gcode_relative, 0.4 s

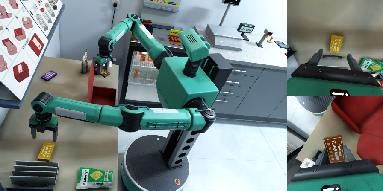R 448 -351 135, 1 0 -100, 82 57 1, 54. L 815 110 115, 5 13 -99, -93 37 0, 83. Base. Camera 760 818 1052, -37 -65 -66, -93 32 20

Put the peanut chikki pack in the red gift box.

T1 G91 G1 X7.1 Y112.2 Z-3.4 A0.2 B-0.2 C25.2 S52.0
T2 G91 G1 X0.8 Y1.0 Z-0.2
